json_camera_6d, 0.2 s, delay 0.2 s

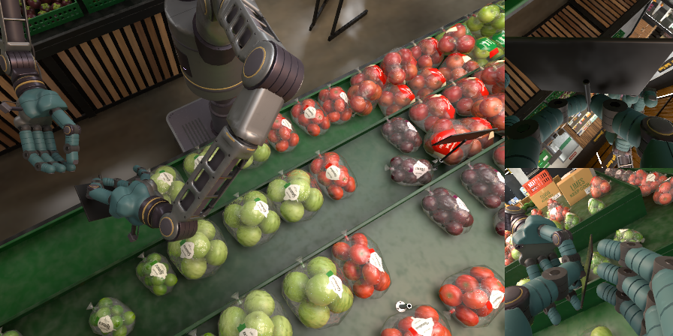R -564 -22 1031, 47 88 -10, -82 47 31, 23, tips 0 -27 232, 37 25 234, 0 25 234, -37 25 234. L -464 48 1071, -79 -28 54, -58 6 -81, 1, tips 0 16 231, 37 -124 232, 0 -13 234, -37 -124 232. Camera 1397, 0 -40 -91
{"right": {"position": [-0.564, -0.022, 1.031], "rotation": [-0.321, 0.067, -0.945, -0.823, 0.475, 0.313], "gripper": 0.023, "thumb": [0.000, -0.027, 0.232], "index": [0.037, 0.025, 0.234], "middle": [0.000, 0.025, 0.234], "ring": [-0.037, 0.025, 0.234]}, "left": {"position": [-0.464, 0.048, 1.071], "rotation": [-0.200, 0.957, 0.210, -0.578, 0.057, -0.814], "gripper": 0.001, "thumb": [0.000, 0.016, 0.231], "index": [0.037, -0.124, 0.232], "middle": [0.000, -0.013, 0.234], "ring": [-0.037, -0.124, 0.232]}}

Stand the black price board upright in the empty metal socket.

{"right": {"position": [-0.564, -0.021, 1.030], "rotation": [-0.322, 0.064, -0.945, -0.825, 0.472, 0.312], "gripper": 0.024, "thumb": [0.000, -0.027, 0.232], "index": [0.037, 0.025, 0.234], "middle": [0.000, 0.025, 0.234], "ring": [-0.037, 0.025, 0.234]}, "left": {"position": [-0.464, 0.045, 1.072], "rotation": [-0.214, 0.951, 0.222, -0.579, 0.060, -0.813], "gripper": 0.000, "thumb": [0.000, -0.005, 0.221], "index": [0.037, -0.124, 0.232], "middle": [0.000, 0.020, 0.217], "ring": [-0.037, -0.124, 0.232]}}
